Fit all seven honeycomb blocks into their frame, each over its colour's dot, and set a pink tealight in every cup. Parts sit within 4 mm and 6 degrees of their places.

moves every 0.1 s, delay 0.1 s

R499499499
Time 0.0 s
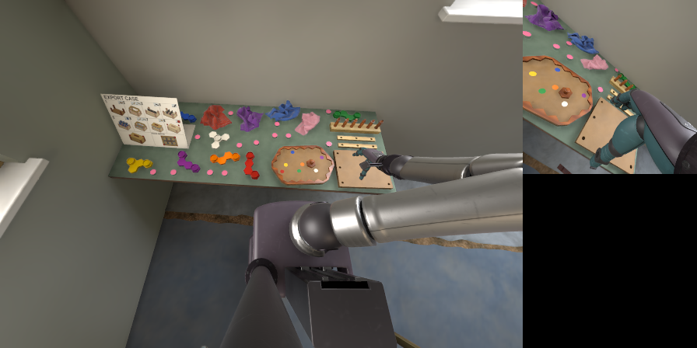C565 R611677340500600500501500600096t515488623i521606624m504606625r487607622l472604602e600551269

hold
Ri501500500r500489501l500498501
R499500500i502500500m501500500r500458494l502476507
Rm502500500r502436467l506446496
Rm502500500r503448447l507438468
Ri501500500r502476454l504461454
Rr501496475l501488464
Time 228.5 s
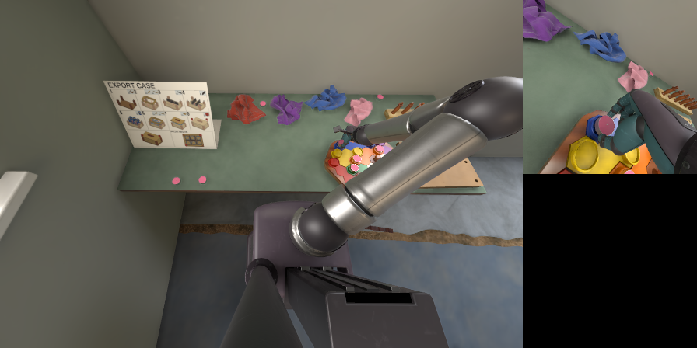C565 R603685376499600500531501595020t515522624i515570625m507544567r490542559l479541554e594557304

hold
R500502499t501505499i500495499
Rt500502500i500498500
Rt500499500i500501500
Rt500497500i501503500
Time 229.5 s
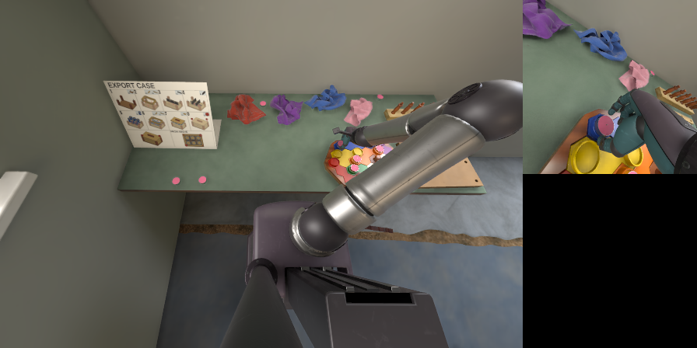C565 R603686376499600500531500595028t515518624i515578626m507543571r490542562l478541556e594558304

Rt500493500m500500503r500500502l500500502
Rt500493500r500500502
Rt500492500m500500501r500500502
Rr500499501l500499501
Rr500499501
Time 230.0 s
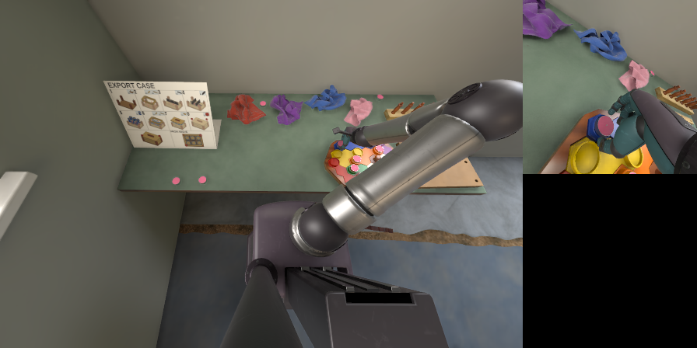C565 R603686376499600500531500595030t514516624i515578626m506543574r490541565l478540559e594558304

Rt501492501
Rr500499501
R498498498l501499501
R498487498
R496474500500499500500t502492500
R484465511500497500500t501498500
R470464523500494500500t500505500
R455473534500492500500t499506500
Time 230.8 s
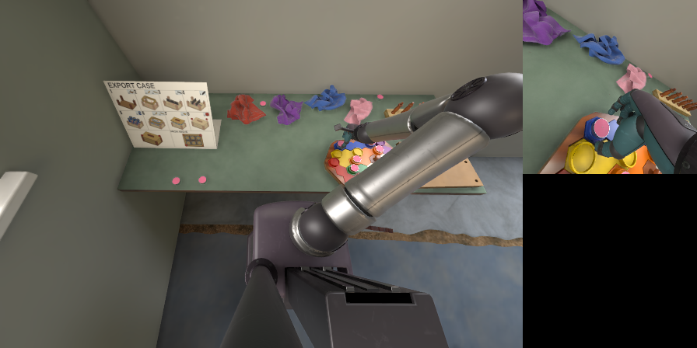C565 R600678378499600500529500596037t516509625i515578626m506543574r490540566l479539560e587551305

R449481539500491499500t499505500
R446490541500491500500
R445494543500491500500
R444497543500491500500
R444498543501491500500
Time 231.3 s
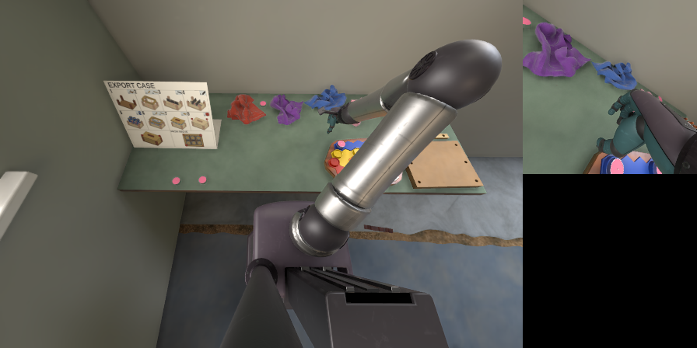C565 R579672396500600499516501599031t515515625i515578626m506543574r490540566l479539560e569549317

R444499542501491500500
R445499542501492500500
R445500542500492500500
R445499543500491500500
R445499542500491500500
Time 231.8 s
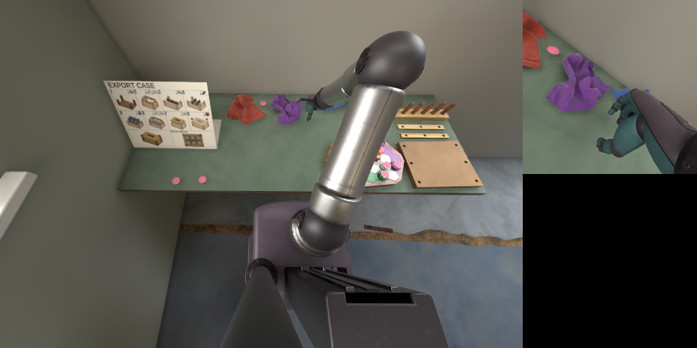C565 R556671414500600499503501600031t515515625i515578626m506543574r490540566l479539560e552554329

R445499542501491500500
R445499542501491500500
R446499542501491500500
R446500543501491500500e462532521
R446502543501491500500e464537521
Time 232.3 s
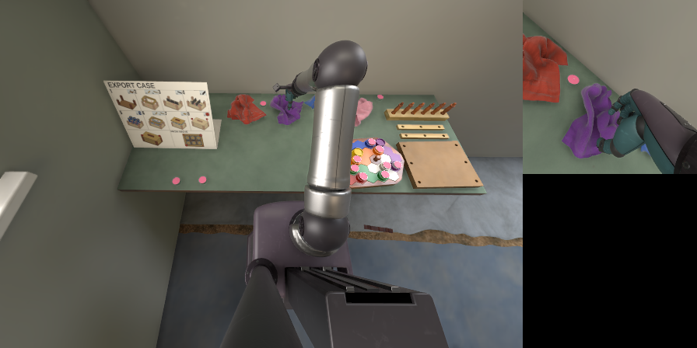C565 R532671433500600500490500599031t515515625i515578626m506543574r490540566l479539560e536565338

R445507542501491500500e467544521
R447512541501491500500
R451523538501491500500
R458532533501492500500
R471538522500494500500
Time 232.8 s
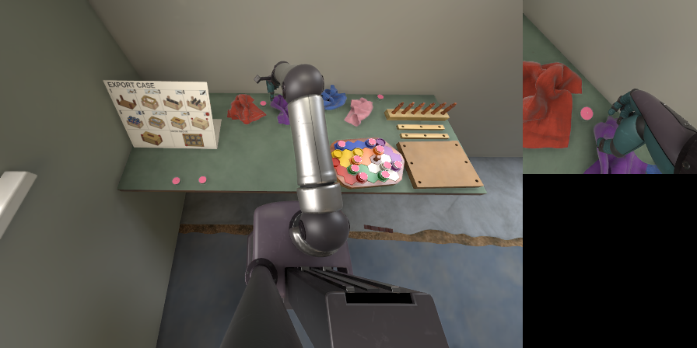C565 R508678452500600500475500597031t515515625i515578626m506543574r490540566l479539560e525587347

R485537512
R496525504
hold
R501502499
hold
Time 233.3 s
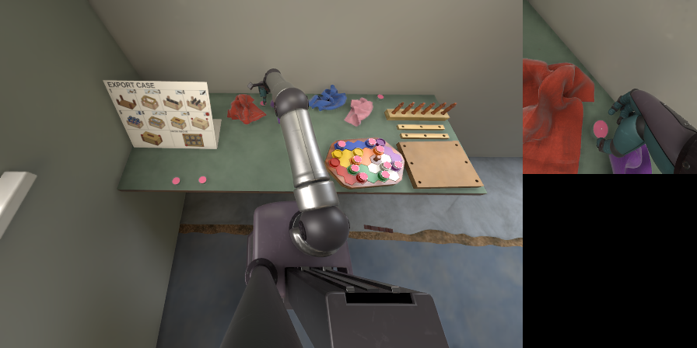C565 R504688456500600499472501596031t515515625i515578626m506543574r490540566l479539560e524599350

hold
R501499499
hold
R502499499
hold
R502499499
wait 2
R503505499501499500500
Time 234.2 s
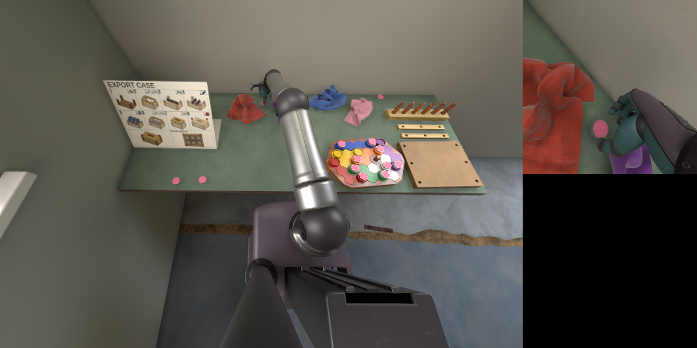C565 R504689456500600500472500596031t515515625i515578626m506543574r490540566l479539560e524599350

R504511499
R504517499501499501500
R502518499
R502514498
R502508499
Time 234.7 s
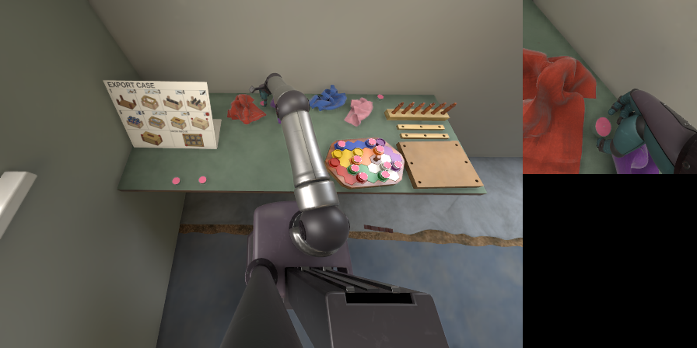C565 R505694456500600501471499596031t515515625i515578626m506543574r490540566l479539560e525604351

hold
R501501499
hold
Rt500504500i500495500
hold
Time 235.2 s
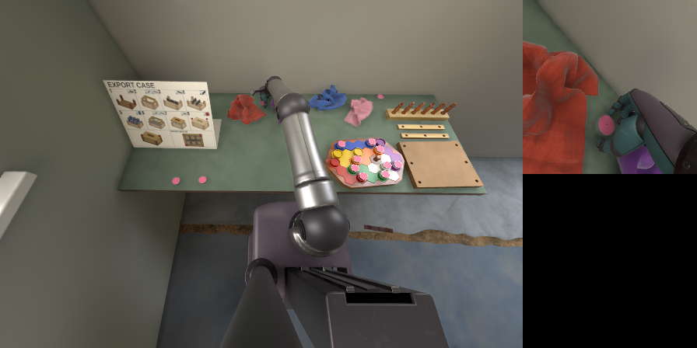C565 R505696456500600501471499596030t515516625i515577626m506543574r490540566l479539560e525604351

Rt500504500i500495500
Rt500505500i500494500
Rt500505500
Rt500505500i500494500
Rt500502499i500497499
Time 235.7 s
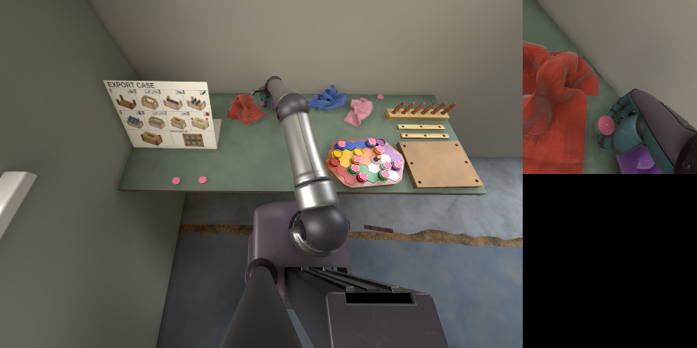C565 R505696456500600501471499596021t515521625i515570626m506543574r490540566l479539560e525604351

Rt500506498i500493498m500500498r500500498l500500498
Rm500500497r500500497
Rt501507499i501494499m500500497l501500497
Rm500500497r500500497
Rm500500497r500500497l501501498
Rt500506499m500500497l500501498
hold
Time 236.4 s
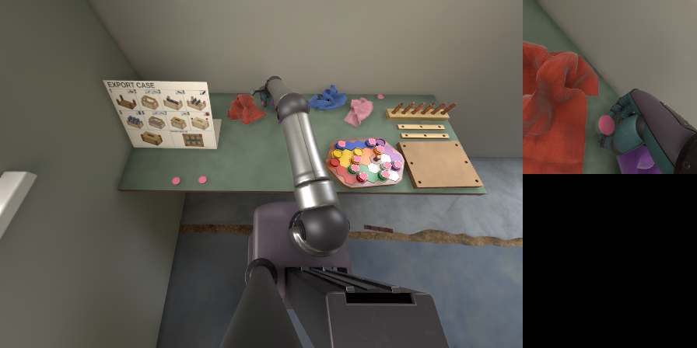C565 R505696456500600501471499596020t515522624i515570625m506544569r490540561l479540555e525604351

R501496499m500501498r500501498l500501498
R501485499
R502470498
R507453494
R514442489
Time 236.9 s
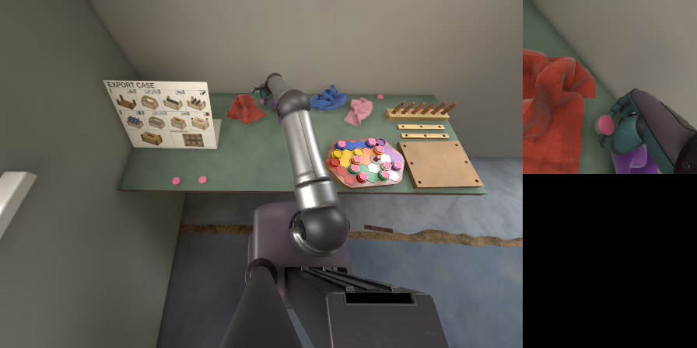C565 R506688455500600501471499596020t515522624i515570625m506545567r490541559l479541554e526597350

R527443480
R538451471
R548465463
R553476460499500500500
R556486458
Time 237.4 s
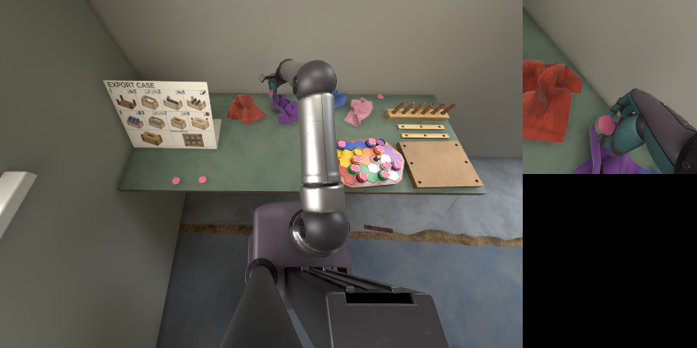C565 R521669444500600501472499596020t515522624i515570625m506545567r490541559l479541554e537572342

R557492457
R558496456
R558498456
R558499457
R558499457
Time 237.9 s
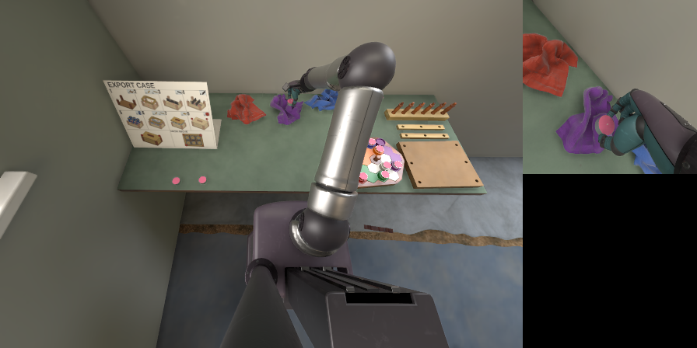C565 R545668426500600501472499596020t515522624i515570625m506545567r490541559l479541554e558559332

R558499457
R558500457
R558499457e544492467
R557500457
R557499456
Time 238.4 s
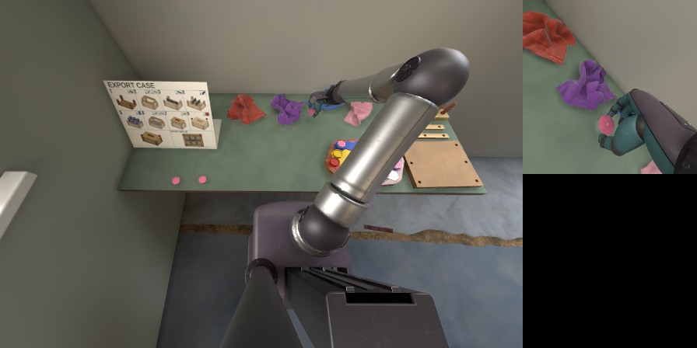C565 R570668408500600501472499596020t515522624i515570625m506545567r490541559l479541554e579555318

R557500456
R557499457
R557499457
R557500457
R558501457
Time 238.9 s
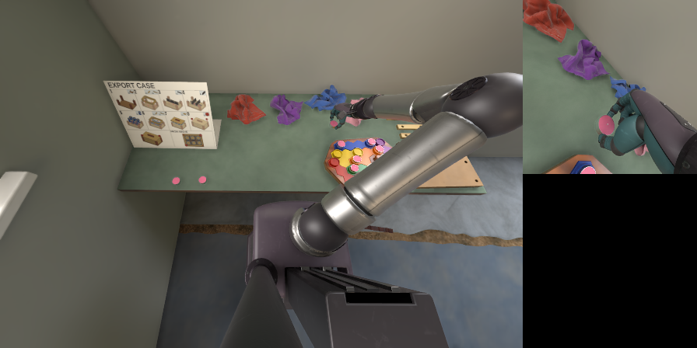C565 R594668389500600500471500596020t515522624i515570625m506545567r490541559l479541554e594555301

R557503457
R556507457
R554514458t501506499m500500499r500501499
R550522461
R537529471
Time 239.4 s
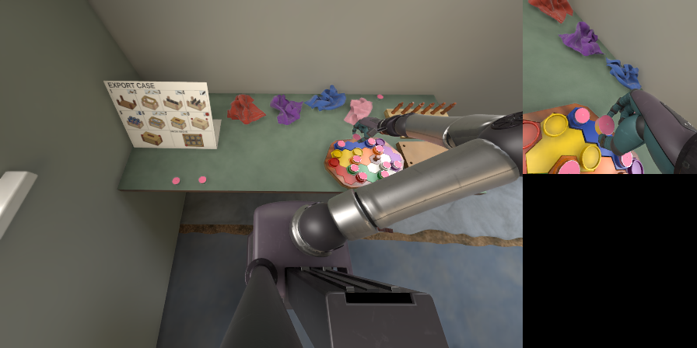C565 R620673370499600500471500596020t515522624i515570625m506545566r490542559l479541553e605560286

R522532482
R509524492
R502513497
R500503499
hold
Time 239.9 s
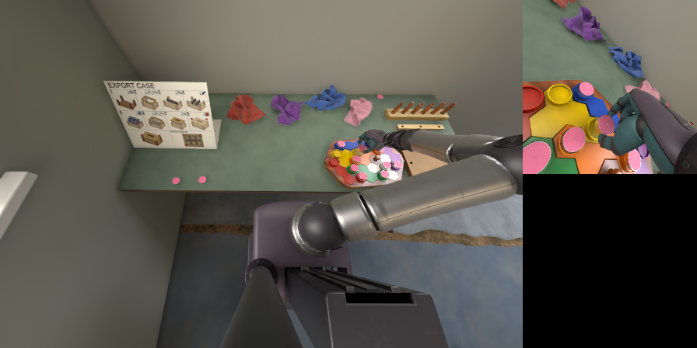C565 R624681367499600500471500596020t515522624i515570625m506545566r490542559l479541553e611567284

hold
hold
hold
R498499499
R497499499
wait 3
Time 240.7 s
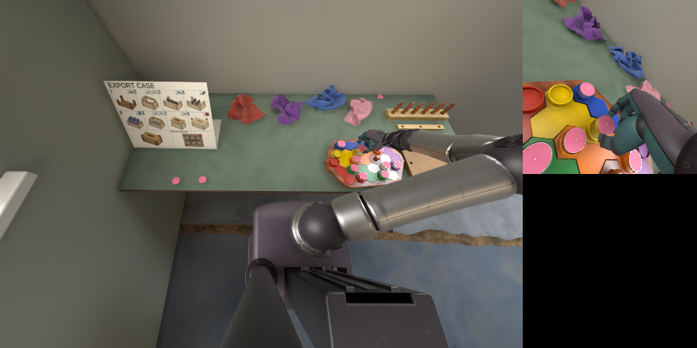C565 R623681367499600500471500596020t515522624i515570625m506545566r490542559l479541553e611567284

R499504499
R499509498
R500512498
R500511499
R500507499
R499504499t501504499i500495499
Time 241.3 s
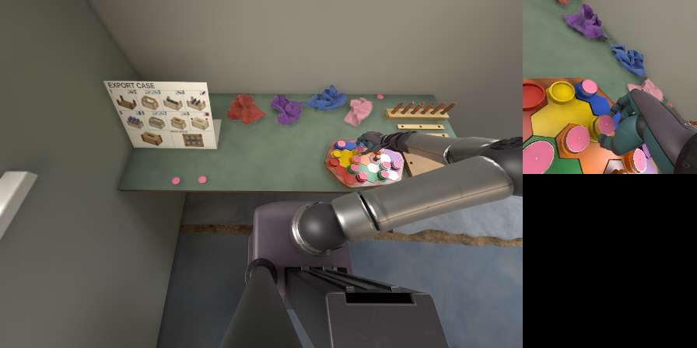C565 R623685367499600500471500596020t515522624i515570625m506545566r490542559l479541553e612570285

Rt500502500i500499500e498499504
Rt500499500i500501500
Rt500497500i501503500
Rt500495500i500505500
Rt500493500i500507500m500499504r500499503l500499502
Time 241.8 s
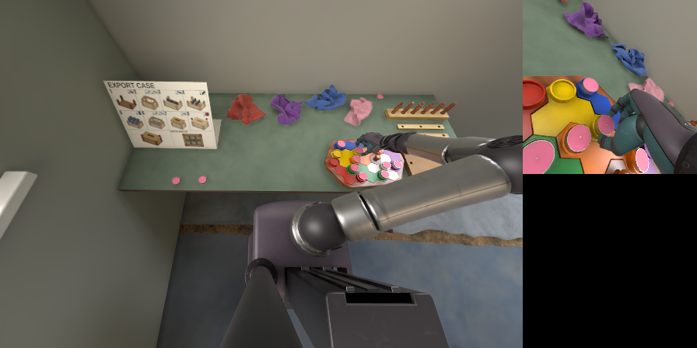C565 R623686367499600500471500596023t515520624i516572625m506545566r490542559l479541553e612570286

Rt500496500m500499505r500498503l500498503
Rm500500506r500497504
Ri500501500m500500504r500499503l501499503
Rm500500503
Rr500500502
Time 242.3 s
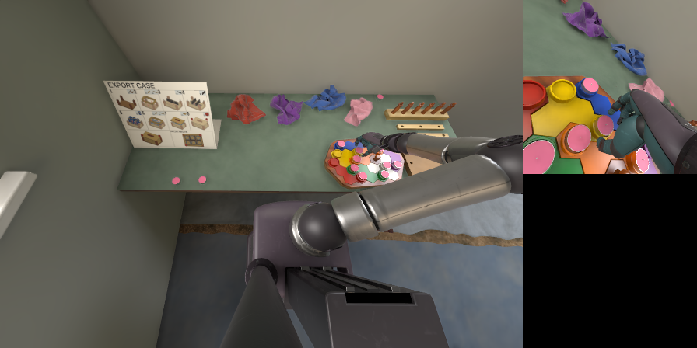C565 R623686367499600500471500596031t515515624i515578625m506544573r491540564l479539558e612570286

Rm500500501r500500502l500500502
Rt500501500m500500501
hold
R499497500r500501501
R499486500
R496473499500499500500
R480465496
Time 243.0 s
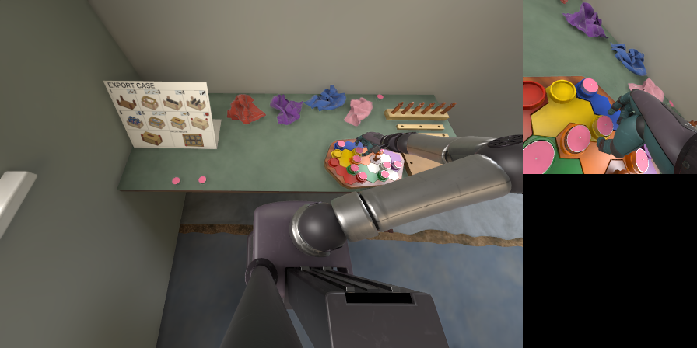C565 R623684367499600500471500596030t515516624i515578625m506544574r491540566l479539560e610567285

R461465492500498500500
R445473489500498499500
R437482487500497500500
R433490486500497500500
R431495486500497500500
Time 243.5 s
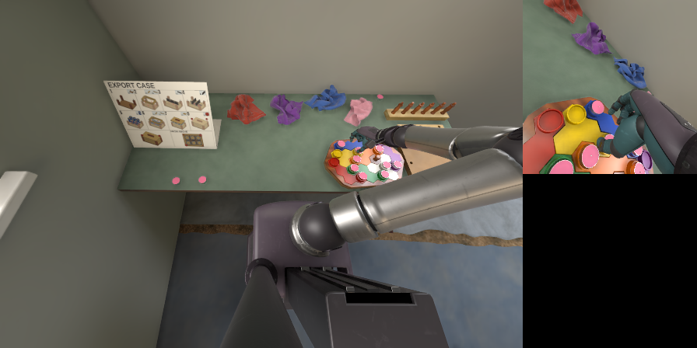C565 R605672364500600500469500595030t515516624i515578625m506544574r491540566l479539560e602554281

R431497486500497500500
R431499486499497500500
R431499486500497500500
R431500486500497500500
R432500486500497500500
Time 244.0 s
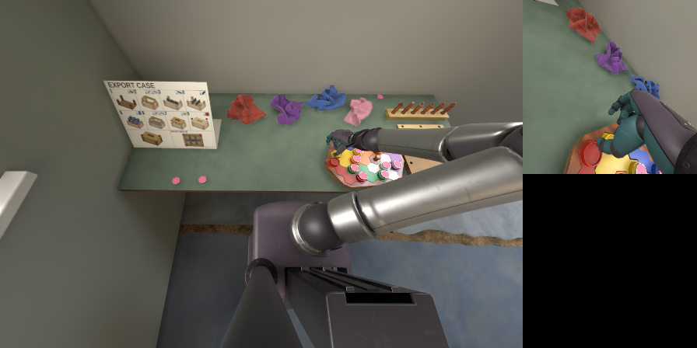C565 R576671358500600500464500593030t515516624i515578625m506544574r491540566l479539560e597550280

R432500487500497501500
R432499487500497501500
R432499487500497500500e494502524
R432499486500497500500e491503530
R432500486500497500500e489505536
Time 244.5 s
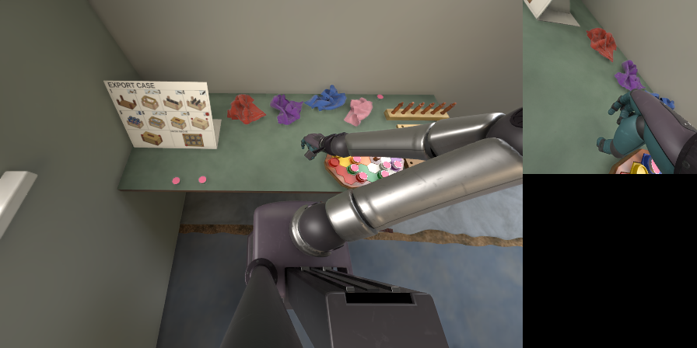C565 R547671353500600500461500592030t515516624i515578625m506544574r491540566l479539560e594550289

R431500486500497500500e485507542
R431500486500497500500
R432500486500497500500
R432500486500497500500
R432500486500497501500e462511552
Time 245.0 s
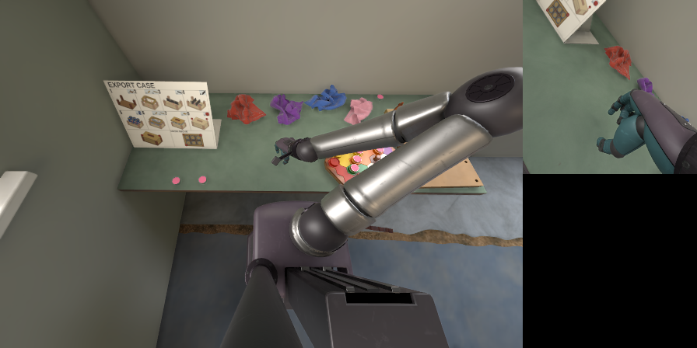C565 R518671348501600500457500590030t515516624i515578625m506544574r491540566l479539560e585552309

R432500486500497501500e457513551
R432499486500497500500e452514548
R432499486500496500500e446514543
R432499486e443514538
R432500486500497500500e441515533
